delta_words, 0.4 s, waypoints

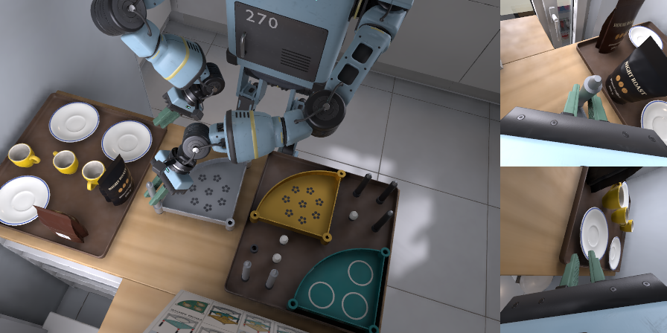R -220 1005 684, -73 60 -32, -55 -80 -25, 18. L -208 960 419, -58 70 -41, -56 2 83, 17. Base. Camera 1931, 4 88 47, 100 -5 0

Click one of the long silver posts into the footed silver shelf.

R left 1 near 2 L right 1 down 17 tipright 1 close 16 B500500500
